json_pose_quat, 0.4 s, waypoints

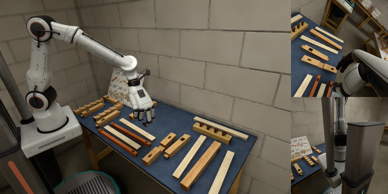R 478 -312 247, -7 25 -97, 0 -97 -25, 48, tips 22 32 177, 34 101 178, 9 101 178, -14 57 94, -30 55 84. Base. Camera 96 -1011 804, 45 76 -47, 83 -55 -10
{"arm": {"position": [0.478, -0.312, 0.247], "rotation": [0.126, -0.991, -0.004, 0.037], "gripper": 0.048, "thumb": [0.022, 0.032, 0.177], "index": [0.034, 0.101, 0.178], "middle": [0.009, 0.101, 0.178], "ring": [-0.014, 0.057, 0.094], "little": [-0.030, 0.055, 0.084]}, "base": [0.000, 0.000, 0.000]}

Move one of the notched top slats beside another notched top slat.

{"arm": {"position": [0.502, -0.248, 0.210], "rotation": [0.101, -0.971, 0.212, 0.034], "gripper": 0.047, "middle": [0.009, 0.102, 0.178], "little": [-0.029, 0.055, 0.085]}}
